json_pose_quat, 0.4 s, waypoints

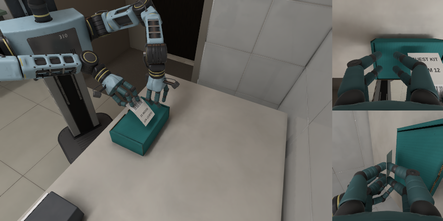R 546 111 179, 77 33 -55, -50 -22 -84, 0, tips 19 -7 129, 19 3 129, -19 3 130, -19 -7 131. L 565 218 139, 2 1 -100, 39 -92 0, 23, tips 18 19 131, 19 -20 131, -19 -19 131, -19 20 131. Base. Camera 1019 -145 684, -51 47 -72, 64 76 4
{"right": {"position": [0.546, 0.111, 0.179], "rotation": [0.397, -0.737, 0.481, -0.261], "gripper": 0.000, "thumb": [0.019, -0.007, 0.129], "index": [0.019, 0.003, 0.129], "middle": [-0.019, 0.003, 0.130], "ring": [-0.019, -0.007, 0.131]}, "left": {"position": [0.565, 0.218, 0.139], "rotation": [0.003, -0.980, -0.200, -0.013], "gripper": 0.023, "thumb": [0.018, 0.019, 0.131], "index": [0.019, -0.020, 0.131], "middle": [-0.019, -0.019, 0.131], "ring": [-0.019, 0.020, 0.131]}, "base": [0.000, 0.000, 0.000]}

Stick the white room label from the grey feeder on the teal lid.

{"right": {"position": [0.544, 0.111, 0.149], "thumb": [0.019, 0.013, 0.118], "index": [0.019, -0.023, 0.111], "middle": [-0.019, -0.026, 0.109], "ring": [-0.019, 0.029, 0.103]}, "left": {"thumb": [0.018, 0.020, 0.132], "index": [0.019, -0.019, 0.131], "middle": [-0.019, -0.020, 0.131], "ring": [-0.019, 0.019, 0.131]}}
